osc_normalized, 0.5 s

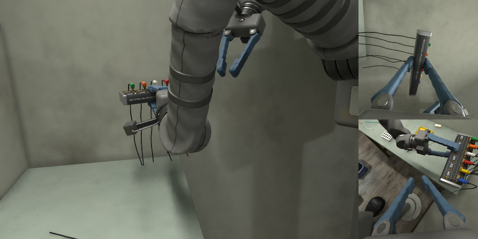R 328 271 315, -9 64 -76, 99 14 0, 20. L 463 411 254, 90 -43 9, -8 5 100, 24. Camera -161 899 417, 71 -65 -28, -69 -73 -5

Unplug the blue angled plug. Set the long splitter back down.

[0.000, 0.000, 0.000, 0.000, 0.000, 0.000, 0.68, 0.040, 0.252, 0.032, -0.008, 0.007, 0.570, 1.00]
